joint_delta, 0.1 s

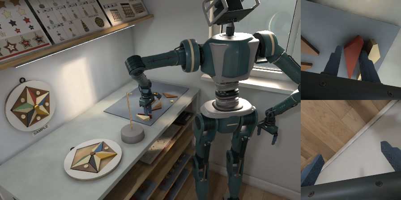R joints -43 38 -22 90 -163 36 -81, 39 -333 633, 0 2 -100, 95 33 1, 110. L joints 74 117 -123 127 62 -49 71, 141 460 896, 0 0 -100, -78 62 1, 33. Torso joints 511. Base. Camera -1146 536 1700, 87 -7 -48, -12 -99 -8

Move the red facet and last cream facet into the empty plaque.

R500500500501500501500500 L486535552524537469467500 B500500500
